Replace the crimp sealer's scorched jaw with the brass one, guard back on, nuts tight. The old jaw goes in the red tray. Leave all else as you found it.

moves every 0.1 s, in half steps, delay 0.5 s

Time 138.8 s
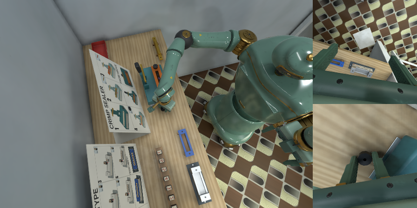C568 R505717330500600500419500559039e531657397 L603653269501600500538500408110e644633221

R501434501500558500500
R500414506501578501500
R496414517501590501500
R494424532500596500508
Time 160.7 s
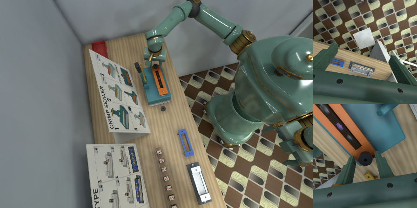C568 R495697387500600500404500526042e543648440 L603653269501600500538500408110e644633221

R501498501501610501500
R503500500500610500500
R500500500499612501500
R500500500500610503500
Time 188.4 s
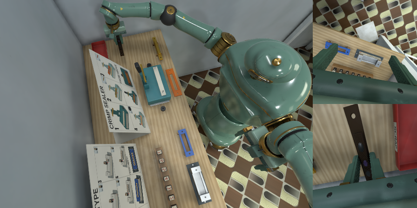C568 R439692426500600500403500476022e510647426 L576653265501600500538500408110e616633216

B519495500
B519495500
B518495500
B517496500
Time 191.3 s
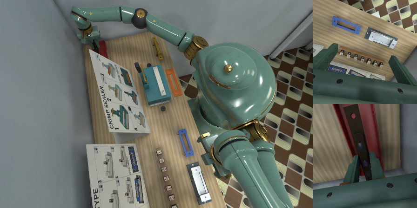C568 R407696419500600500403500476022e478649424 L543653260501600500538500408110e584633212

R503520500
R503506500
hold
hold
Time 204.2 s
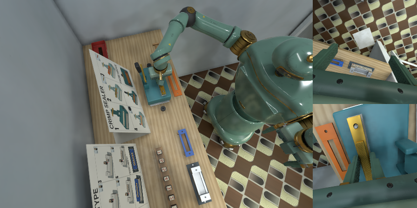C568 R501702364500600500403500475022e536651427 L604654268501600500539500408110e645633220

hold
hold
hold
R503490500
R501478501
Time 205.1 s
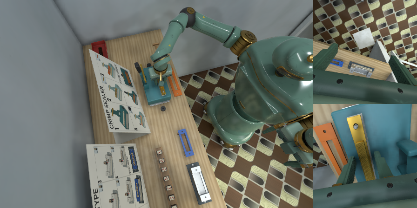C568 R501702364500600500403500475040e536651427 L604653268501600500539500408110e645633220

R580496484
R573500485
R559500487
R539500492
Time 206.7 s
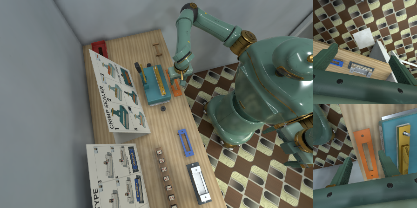C568 R525698363500600500403500475057e540650434 L604653268501600500539500408110e645633220

R503540500
R503540500
R501534499
R500524500
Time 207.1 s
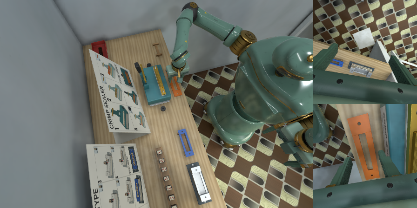C568 R523707370500600500403500475057e541655440 L604653268501600500539500408110e645633220

R501512501
hold
hold
R500498500500500500460
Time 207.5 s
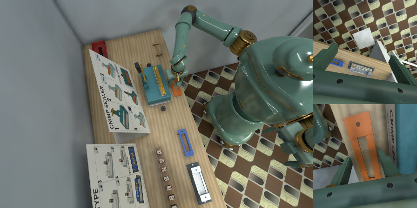C568 R523715370500600500403500475057e541658440 L604653268501600500539500408110e645633220

R500498500500500500460
R500498500500500500460
R501500501500500500490
R501500501500500500490
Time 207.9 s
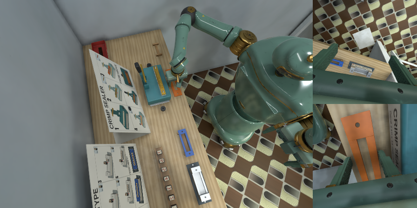C568 R523718370500600500403500475057e541660440 L604653268501600500539500408110e645633220

R503498500500500500490
hold
R500498500
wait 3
R500482500
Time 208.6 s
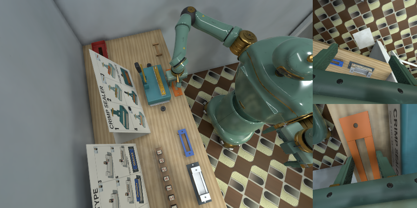C568 R523718370500600500403500475047e541660440 L604653268501600500539500408110e645633220

R500458500
R500430500
R500410497
R494410481
R485424460
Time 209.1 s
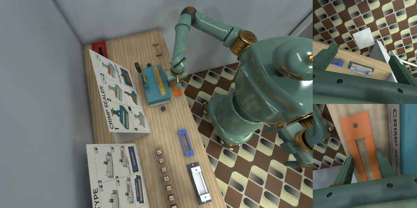C568 R523718370500600500403500475047e541659440 L604653268501600500539500408110e645633220

R475456439
R472484431
R479498444
R488500465
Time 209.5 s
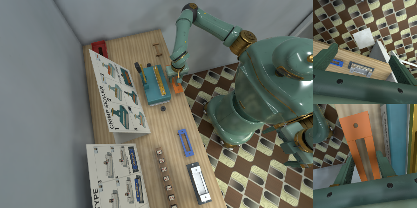C568 R523702369500600499403500475047e541652438 L604653268501600500539500408110e645633220

R495498486
hold
hold
hold
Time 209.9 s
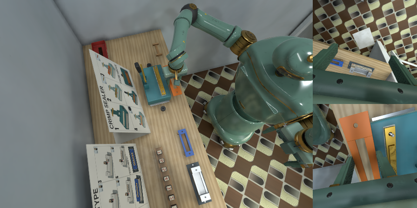C568 R517693356501600500403501475047e536647424 L604654268501600500539500408110e645633220

R485500511
R468500524
R453498535
R449498539
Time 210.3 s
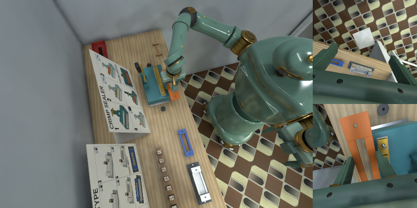C568 R516693353500600500403500475047e536647422 L604653268501600500539500408110e645633220

R452500536501502501500
R459504529
R475508517
R493514507
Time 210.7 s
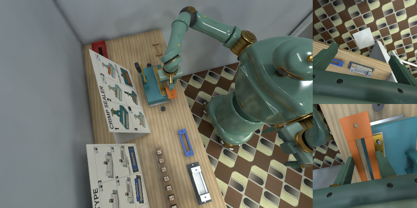C568 R510694358500600499403500475047e536647425 L604653268501600500539500408110e645633220

R501516501
R503516500
R503516500
R503516500
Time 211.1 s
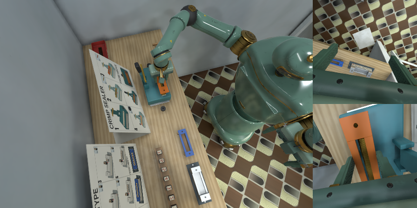C568 R501695364500600500403500476047e537648426 L604653268501600500539500408110e645633220

R501510501
hold
hold
hold
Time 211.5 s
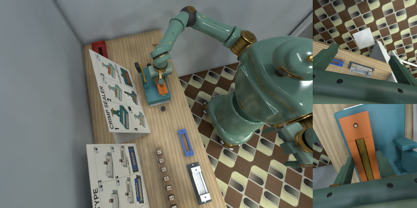C568 R501699364500600500403500476047e537650427 L604653268501600500539500408110e645633220

R500502500500500500514
R500502500500500500513
hold
hold
R503488500
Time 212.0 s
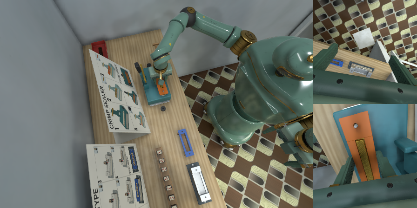C568 R501700364500600500403500475047e536651427 L604653268501600500539500408110e645633220

R503470500
R504460483
R508462449500502500500
R511476420500506500482
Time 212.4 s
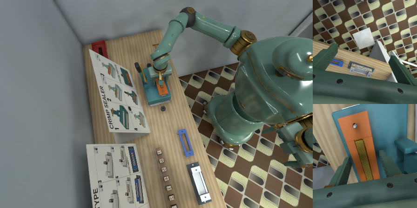C568 R501700364500600500403500475060e536651427 L604653268501600500539500408110e645633220

R513488404500506500500
R516502399500506500500
R516512399500508500500
R513532416499506501500
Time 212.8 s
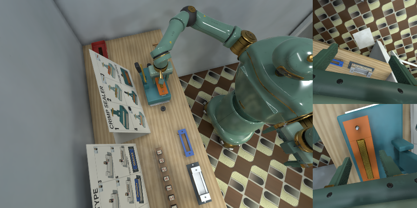C568 R502694361500600500403500476060e537648425 L604653269501600500539500408110e645633220

R508558447499504501500
R504566475497504500500
R502550493
R501526499
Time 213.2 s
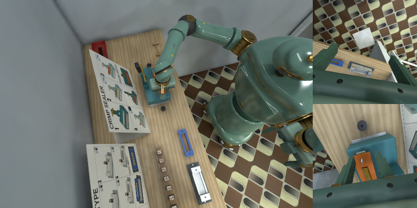C568 R504693338500600501402501481042e533646403 L604653268501600500539500408110e645633220

R501508501
R501500501
hold
hold
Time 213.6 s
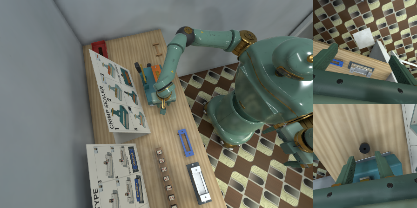C568 R505705330501600500401501484042e531653397 L604654268501600500539500408110e645633220

R501512499500500500497
R501524499500500500497
R503534500
R503536500
R503530500
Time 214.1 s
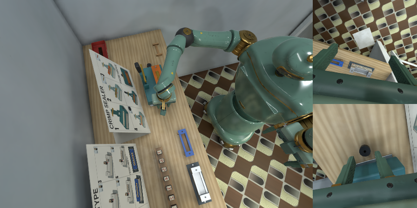C568 R505707330500600500401500484042e531654397 L604653268501600500539500408110e645633220

R500522500
hold
R501502501
R503498500500500500461
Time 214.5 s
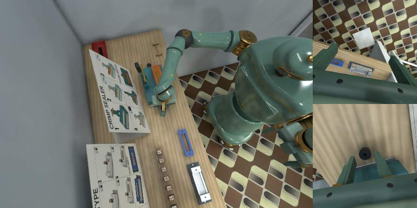C568 R505712330500600500401500484039e530658397 L604653268501600500539500408110e645633220

hold
hold
hold
hold
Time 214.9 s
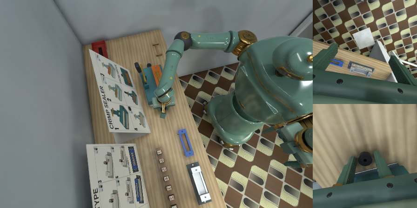C568 R505717330500600500401500484039e530660397 L604653268501600500539500408110e645633220

hold
R501480501500486500500
R500456503500468500500
R500426503500446500500
R498408507500428500500
R493412528500414500500
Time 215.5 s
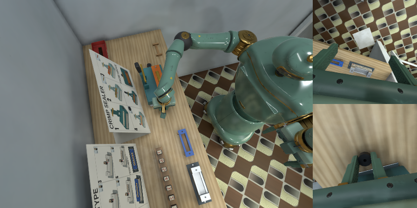C568 R505716330500600500401500484026e530660397 L604653268501600500539500408110e645633220

R486428553501404499500
R482454573501408499500
R481478580501418499500
R484492563501440499500
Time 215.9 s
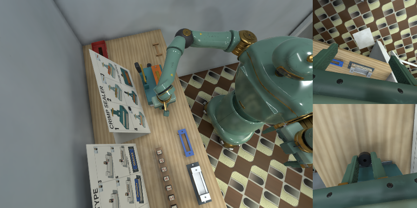C568 R505705330500600500411500455026e532650397 L604653268501600500539500408110e645633220

R491498541500464500500
R498500518500484500500
hold
hold
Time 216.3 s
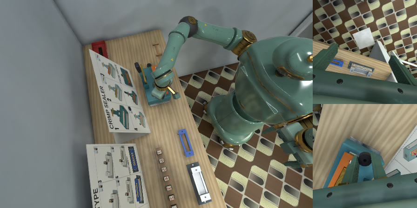C568 R502692342500600500459500409026e535642409 L604653268501600500539500408110e645633220

R500498500501500501500
hold
R503500500500496500500
R516504499500482500500
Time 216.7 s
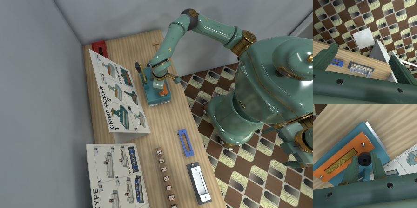C568 R501691350500600499482499402026e535642413 L604653268501600500539500408110e645633220

R529508496500468500500
R526510496500472500500
R516512497499482499500
R507510499
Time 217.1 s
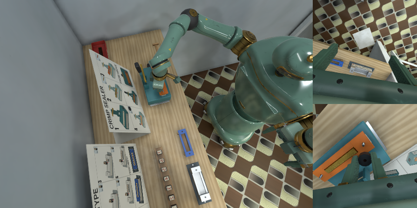C568 R501691350500600500483500402026e535642413 L604653268501600500539500408110e645633220

R503506500
R503506500
R503506500
R501508501
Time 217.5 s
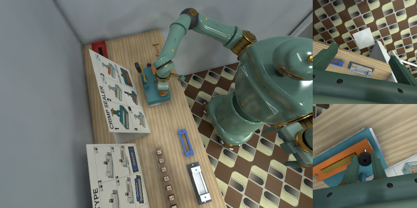C568 R505694349500600500501500400026e535642414 L604653268501600500539500408110e645633220

R501508501
R500506500
hold
hold
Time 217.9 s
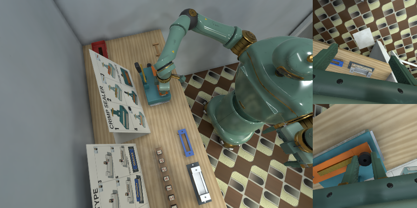C568 R505695349500600500503500400026e535643414 L604653268501600500539500408110e645633220

hold
R501502501500548500500
R501502501500596500500
R501504501500614500500
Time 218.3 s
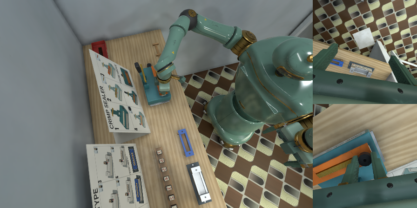C568 R505697349500600500503500400026e535644414 L604653268501600500539500408110e645633220

R501504501500614500500
R501504501501614501500
R501504501501616501500
R501504501500616500500
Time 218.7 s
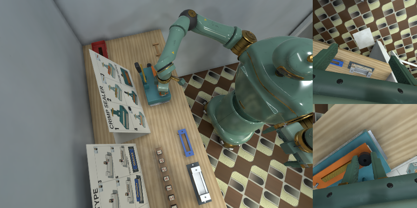C568 R505697349500600500479500402026e535644414 L604654268501600500539500408110e645633220

R501504501500616500500
R501504501501616501500
R501504501501614501500
R503502500501610501500
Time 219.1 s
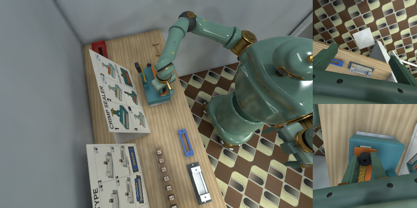C568 R505697348500600500408500462026e534647415 L604653268501600500539500408110e645633220

R503502500501608501500
R503502500501608501500
R504500502501608501500
R503500500501608501500
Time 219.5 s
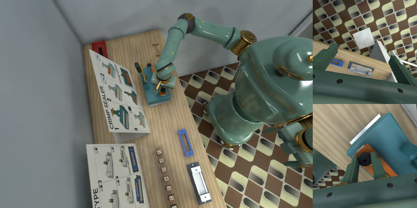C568 R505697349500600500411500546026e533650415 L604653268501600500539500408110e645633220

R503498500500608500500
R503498500500606500500
R503498500500606500500
R503496500500606500500e496522496
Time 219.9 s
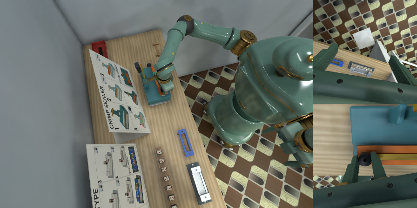C568 R505697349500600500472500596026e533653415 L604653268501600500539500408110e645633220

R503496500500606500500
R503494500500606500500
R501494499500606500500
R501492499500606500500
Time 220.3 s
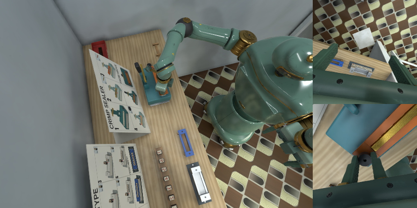C568 R505697349500600500550500587026e532656414 L604653268501600500539500408110e645633220

R501492499500606500500
R500492500501606501500e499506496
R500490500501598501500e499504496
R500490500499562501500e499502496
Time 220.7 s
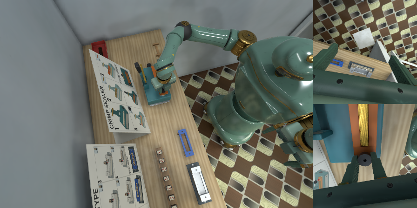C568 R505697349500600500597500524026e531661414 L604653268501600500539500408110e645633220

R500490500499522501500
hold
hold
R500490500500500503516
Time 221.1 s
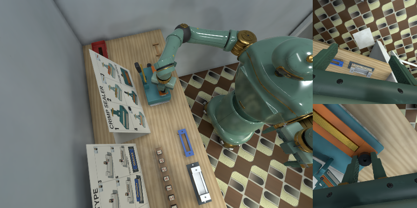C568 R505697349501600500586499449026e531664413 L604653268501600500539500408110e645633220

hold
R500496500500498500500
hold
R501500501500492500500
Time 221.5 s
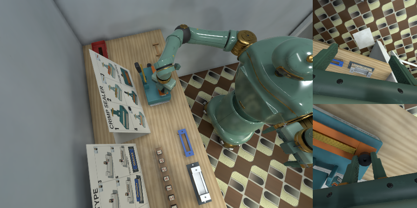C568 R505697349501600500580499440026e531664413 L604653268501600500539500408110e645633220

R503500500500454500500
R503500500500412500500
R501498501500392500500
R501498501500388500500
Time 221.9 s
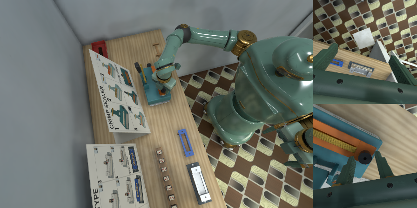C568 R505696349500600500581500441042e531663412 L604654268501600500539500408110e645633220

R500498500500388500500
R500498500500390500500
R501500501500390500500
R501498501500390500500
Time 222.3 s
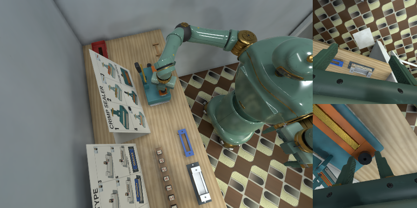C568 R505696349500600500600500492042e531660413 L604654268501600500539500408110e645633220

R501498501500388500500
R503498500500388500500
R501498499500390500500
R500500500500390500500
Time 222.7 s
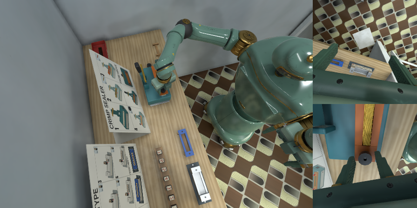C568 R505696349500600500572500570042e532656414 L604653268501600500539500408110e645633220

R501500501500388500500
R501498501500388500500
R500498500500390500500
R500498500500390500500
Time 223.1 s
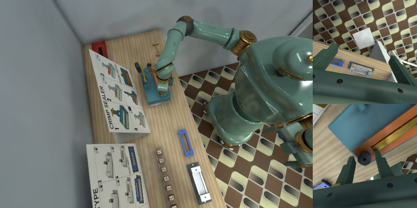C568 R505696349500600500496500600042e533652415 L604653268501600500539500408110e645633220

R501498501500390500500
R501500501501388499500
R501500501501388499500
R503498500499388499500
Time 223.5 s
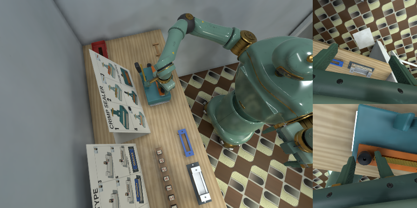C568 R505696349500600500429500571042e533649415 L604653268501600500539500408110e645633220

R501498501499390499500
R501498501500390500500
R501500499500390500500
R500500500500390500500
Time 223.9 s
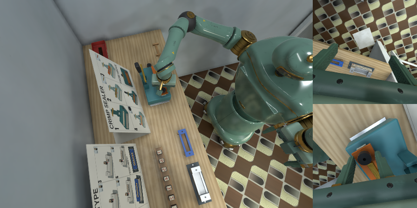C568 R505697349500600500400500494042e534647415 L604653268501600500539500408110e645633220

R500498500500390500500
R501498501501396499500
R501498501501434499500
hold
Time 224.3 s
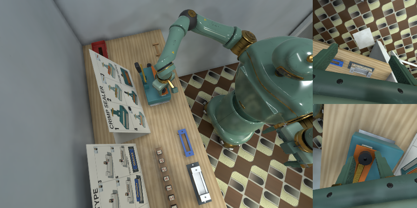C568 R505697349500600500447500415042e535644415 L604653268501600500539500408110e645633220

R501498501500498500500
hold
R500500500500500500460
R500500500500500500460
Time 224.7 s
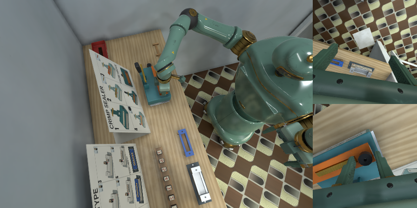C568 R505697349500600500514500401042e535642414 L604653268501600500539500408110e645633220

R501500501500500500472
hold
R501500501500508500500
R501500501500548500500
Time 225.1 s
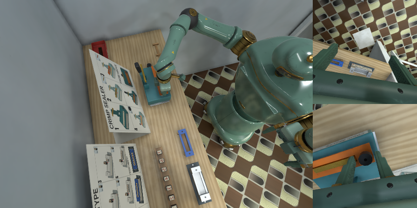C568 R505697349500600500515500401028e535642414 L604653268501600500539500408110e645633220

R501500501500590500500
R501500501500608500500
R501500501501612501500
R501500501501610501500
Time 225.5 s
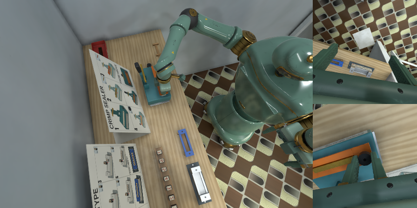C568 R505697349500600500513500401026e535642414 L604653268501600500539500408110e645633220

R501500501501610501500
R501500501501612501500
R501500501501612501500
R501500501501610501500
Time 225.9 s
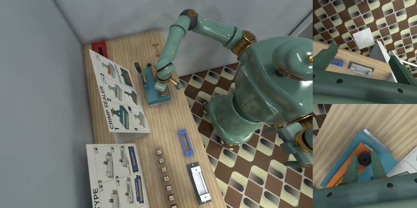C568 R505697349500600500442500419026e535644414 L604653268501600500539500408110e645633220

R501500501501612501500
R501500501501612501500
R501500501501610501500
R501500501501610501500
